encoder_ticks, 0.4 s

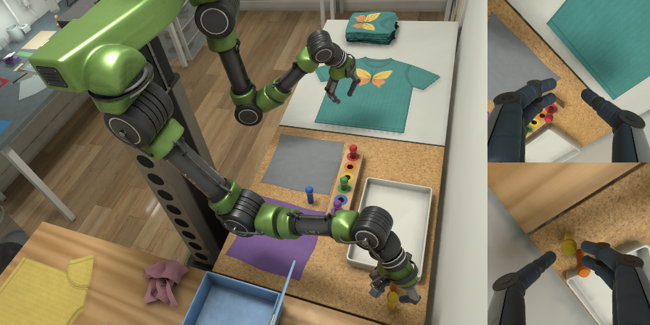R joints 3 25 86 -15 -74 -159, 673 -275 102, 0 0 -100, -91 42 0, 34, tips 0 -26 145, 12 25 147, -12 25 147. L joints 15 -2 139 -17 -99 -161, 411 341 183, 0 0 -100, 74 67 0, 34, tips 0 26 145, 12 -25 147, -12 -25 147. Torso joints 579. Camera 664 -714 1096, -39 56 -73, 91 37 -20
2078,2334,3027,1882,1210,244,34,0,-26,145,12,25,147,-12,25,147,2215,2020,3627,1850,920,211,34,0,26,145,12,-25,147,-12,-25,147,579

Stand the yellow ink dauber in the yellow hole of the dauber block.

2078,2317,2968,1875,1284,265,24,0,-21,145,12,20,147,-12,20,147,2215,2021,3627,1850,920,211,35,0,27,145,12,-26,147,-12,-25,147,579
